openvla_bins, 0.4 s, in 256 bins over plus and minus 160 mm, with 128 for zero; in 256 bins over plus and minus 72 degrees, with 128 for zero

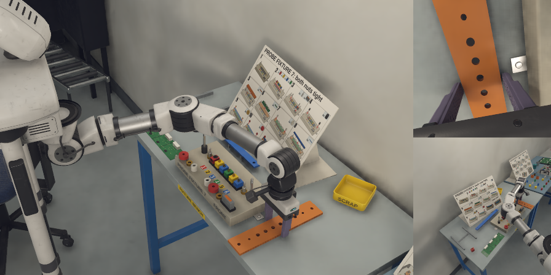R 196 243 1463, 0 80 61, -52 -52 68, 63. Base. Camera 1097, 0 -79 -61

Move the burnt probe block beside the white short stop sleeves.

128 124 125 128 128 128 162 128 128 128
